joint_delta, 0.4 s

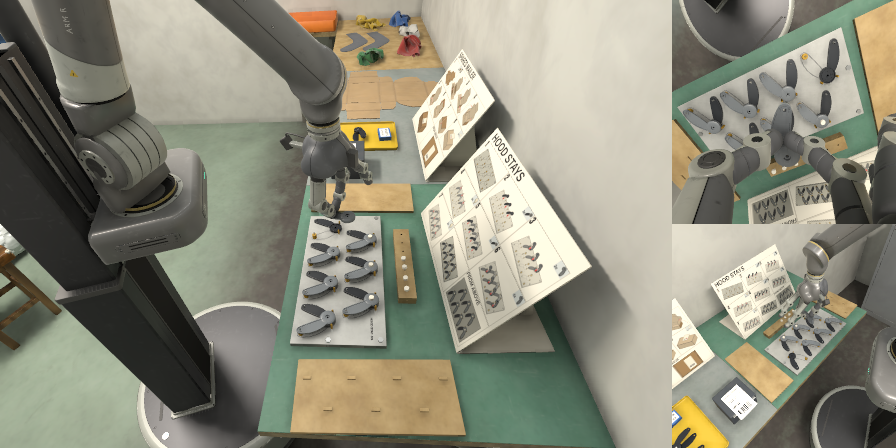R joints 37 8 22 131 -15 48 -70, 433 -104 995, 3 1 -100, 73 69 3, 0, tips 0 -14 176, 30 111 168, 0 10 178, -30 110 168. Torso joints 770. Base. Camera 307 -674 1485, 16 71 -68, 96 -27 -6

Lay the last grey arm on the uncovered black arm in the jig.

R459548560536473424309499t500503499i500506495m500496499r500500500 B500500500
